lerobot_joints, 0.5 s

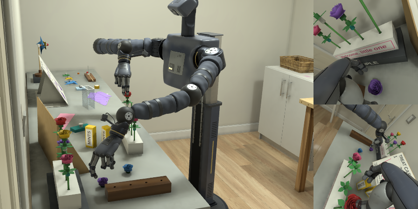R joints 90 35 -82 123 73 -66 38, 428 4 251, 0 0 -100, 58 81 0, 48, tips 14 16 125, 23 79 126, 6 79 125, -10 40 66, -22 39 59. L joints 68 32 -66 41 53 -50 28, 755 377 70, 0 0 -100, -97 -24 0, 74, tips 15 -2 124, 24 -91 125, 6 -91 126, -10 -40 66, -21 -39 59. Torso joints 707. Base. Camera 1362 1549 732, -56 -77 -29, -81 58 2
{"right_j1.pos": 90.2, "right_j2.pos": 34.6, "right_j3.pos": -82.5, "right_j4.pos": 123.0, "right_j5.pos": 72.5, "right_j6.pos": -66.3, "right_j7.pos": 37.9, "right_grip.pos": 50, "right_thumb_x.pos": 14.1, "right_thumb_y.pos": 15.6, "right_thumb_z.pos": 125.1, "right_index_x.pos": 23.5, "right_index_y.pos": 78.9, "right_index_z.pos": 125.7, "right_middle_x.pos": 6.1, "right_middle_y.pos": 78.9, "right_middle_z.pos": 125.1, "right_ring_x.pos": -9.8, "right_ring_y.pos": 40.3, "right_ring_z.pos": 65.8, "right_little_x.pos": -21.5, "right_little_y.pos": 39.2, "right_little_z.pos": 59.4, "left_j1.pos": 68.2, "left_j2.pos": 31.5, "left_j3.pos": -66.3, "left_j4.pos": 40.8, "left_j5.pos": 52.8, "left_j6.pos": -49.6, "left_j7.pos": 27.5, "left_grip.pos": 77, "left_thumb_x.pos": 14.9, "left_thumb_y.pos": -2.5, "left_thumb_z.pos": 123.9, "left_index_x.pos": 23.7, "left_index_y.pos": -91.3, "left_index_z.pos": 125.0, "left_middle_x.pos": 6.1, "left_middle_y.pos": -91.3, "left_middle_z.pos": 125.6, "left_ring_x.pos": -9.8, "left_ring_y.pos": -39.9, "left_ring_z.pos": 66.3, "left_little_x.pos": -20.8, "left_little_y.pos": -38.8, "left_little_z.pos": 59.4, "t1.pos": 706.9, "forward.pos": 0.0, "left.pos": 0.0, "turn_left.pos": 0.0}

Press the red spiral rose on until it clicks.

{"right_j1.pos": 90.6, "right_j2.pos": 34.8, "right_j3.pos": -81.8, "right_j4.pos": 123.1, "right_j5.pos": 73.3, "right_j6.pos": -66.6, "right_j7.pos": 37.7, "right_grip.pos": 51, "right_thumb_x.pos": 14.7, "right_thumb_y.pos": 14.4, "right_thumb_z.pos": 124.0, "right_index_x.pos": 23.5, "right_index_y.pos": 79.1, "right_index_z.pos": 125.7, "right_middle_x.pos": 6.0, "right_middle_y.pos": 78.4, "right_middle_z.pos": 125.3, "right_ring_x.pos": -9.9, "right_ring_y.pos": 40.2, "right_ring_z.pos": 65.5, "right_little_x.pos": -21.3, "right_little_y.pos": 39.2, "right_little_z.pos": 59.5, "left_j1.pos": 68.2, "left_j2.pos": 31.5, "left_j3.pos": -66.3, "left_j4.pos": 40.7, "left_j5.pos": 52.8, "left_j6.pos": -49.6, "left_j7.pos": 27.5, "left_grip.pos": 77, "left_thumb_x.pos": 15.0, "left_thumb_y.pos": -2.2, "left_thumb_z.pos": 123.8, "left_index_x.pos": 23.6, "left_index_y.pos": -91.5, "left_index_z.pos": 125.0, "left_middle_x.pos": 6.0, "left_middle_y.pos": -91.5, "left_middle_z.pos": 125.2, "left_ring_x.pos": -10.0, "left_ring_y.pos": -40.1, "left_ring_z.pos": 65.7, "left_little_x.pos": -21.0, "left_little_y.pos": -38.8, "left_little_z.pos": 59.0, "t1.pos": 706.8, "forward.pos": 0.0, "left.pos": 0.0, "turn_left.pos": 0.0}
